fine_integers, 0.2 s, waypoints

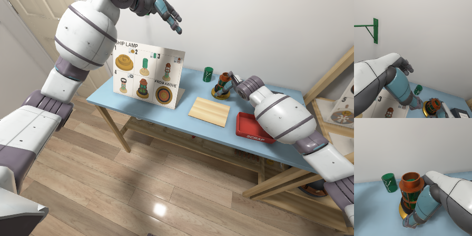R 914 -59 43, 27 54 -80, 92 -38 5, 96, tips 21 -1 153, 34 116 154, 9 116 154. L 846 204 376, 24 -73 -64, -95 -31 0, 95, tips 21 0 153, 29 -115 155, 6 -115 155. Base. Camera 213 21 570, 60 18 -78, 28 -96 0
91359,-5913,4283,-22428,-15284,-7999,9646,2149,-61,15330,3353,11630,15441,925,11620,15442,84609,20392,37598,19966,-14507,9340,9471,2131,-5,15350,2941,-11543,15509,561,-11490,15463,0,0,0

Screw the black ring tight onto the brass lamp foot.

91501,-6182,4405,-19640,-17680,-7337,9611,2135,-47,15333,3346,11614,15443,925,11541,15443,84634,20429,37575,19967,-14504,9330,9458,2159,-60,15351,2985,-11480,15504,566,-11425,15462,19,3,-3
